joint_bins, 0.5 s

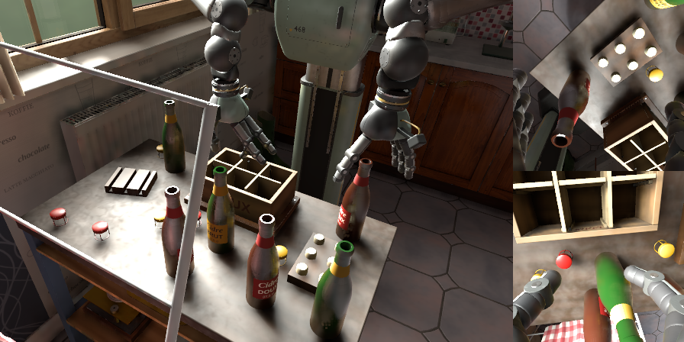R joints 108 14 -110 88 -70 19 74, 559 -30 223, -1 9 -100, -1 100 9, 61, tips 0 -46 145, 23 103 129, 0 33 147, -23 99 133. L joints 126 44 -127 101 -74 22 -83, 542 300 276, 1 0 -100, 72 -70 1, 126, tips 0 76 145, 23 -74 147, 0 -74 147, -23 -74 147. Torso joints 732. Base. Camera 1217 378 702, -73 -37 -57, -48 87 5

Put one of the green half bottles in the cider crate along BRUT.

140 86 104 52 126 172 94 53 128 142 126 128 126 130 128 108 122 128 126 130 128 128 128 128 128 128 128 255 128 128 128 128 128 128 128 128 128 128 128 128 128 128 128 128
